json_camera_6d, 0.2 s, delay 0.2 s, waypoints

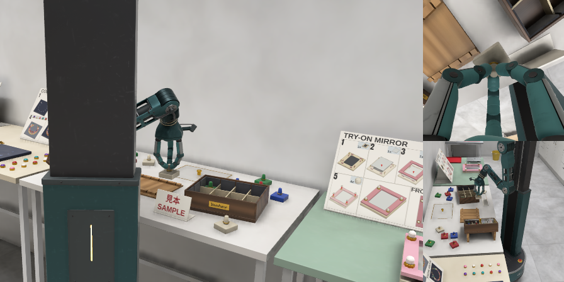R -146 80 1355, -3 96 28, -1 27 -96, 7, tips 0 -11 152, 11 6 152, -10 6 152. Base. Camera 538, 6 -97 -23
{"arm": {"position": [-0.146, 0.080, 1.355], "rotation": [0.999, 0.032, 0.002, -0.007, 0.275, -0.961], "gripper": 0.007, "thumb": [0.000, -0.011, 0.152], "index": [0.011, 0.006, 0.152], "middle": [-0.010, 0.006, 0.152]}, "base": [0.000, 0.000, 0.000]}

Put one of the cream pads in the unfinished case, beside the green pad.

{"arm": {"position": [-0.054, 0.089, 1.379], "rotation": [0.999, 0.014, 0.051, 0.045, 0.293, -0.955], "gripper": 0.000, "thumb": [0.000, 0.003, 0.144], "index": [-0.008, -0.004, 0.139], "middle": [0.009, -0.005, 0.139]}, "base": [0.000, 0.000, 0.000]}
